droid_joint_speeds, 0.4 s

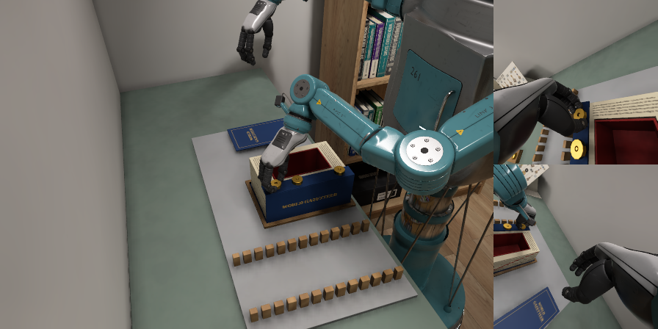R joints 101 64 -77 116 82 -72 30, 479 -241 312, 0 0 -100, 91 41 0, 35, tips 15 22 124, 24 72 126, 6 72 125. L joints 72 10 -76 88 30 -106 97, 533 53 129, -1 0 -100, -84 -54 1, 19, tips 15 -30 124, 24 -64 125, 6 -64 124. Torso joints 358. Base. Camera 756 698 748, -18 -75 -64, -96 28 -5

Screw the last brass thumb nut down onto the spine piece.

[-0.01, 0.00, 0.00, 0.00, 0.00, 0.01, 0.00, 0.64, 0.000, 0.000, 0.000, 0.000, 0.000, 0.000, 0.000, 0.000, 0.000, 0.05, 0.47, -0.10, 0.40, 0.22, 0.89, -1.04, 0.97, 0.000, -0.011, -0.004, -0.001, 0.009, -0.002, 0.001, 0.009, -0.002, 0.002, 0.000, 0.000, 0.000]
